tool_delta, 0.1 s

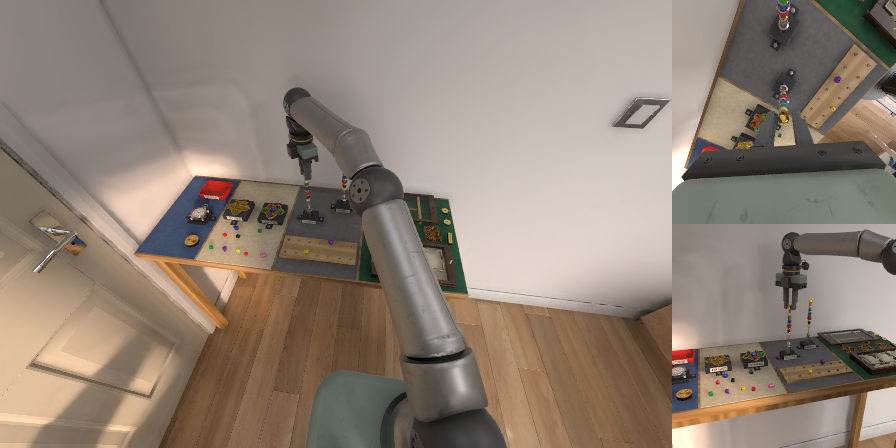R -98 524 671, 0 100 0, 48 0 -87, 23. Camera 743, 0 76 66, 100 0 0

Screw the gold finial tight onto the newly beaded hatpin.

R499499500500500449500
